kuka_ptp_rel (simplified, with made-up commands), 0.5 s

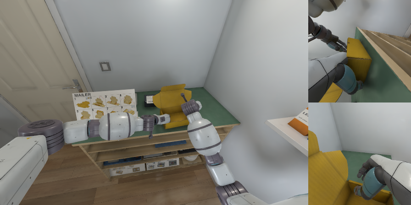R joints 28 20 -4 110 -18 -88 96, 720 -411 969, 60 3 -80, 11 -99 4, 31, tips 22 33 153, 30 85 154, 6 84 154. L joints 82 22 -100 97 5 -31 17, 707 -185 903, 74 -9 -66, 1 99 -12, 7, tips 19 -44 152, 29 -72 153, 5 -71 154. Torso joints 539. Base. Camera 147 -15 1530, 77 -14 -62, -18 -98 0

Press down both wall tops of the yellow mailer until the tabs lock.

R: PTP_REL {A1 4.55, A2 1.20, A3 0.58, A4 -1.63, A5 2.65, A6 -11.60, A7 -7.64}
R: GRIP(31.6)
R: SET_index({index_x 0.0, index_y -1.2, index_z 0.1})
R: SET_middle({middle_x 0.0, middle_y -1.1, middle_z 0.0})
L: GRIP(0.0)
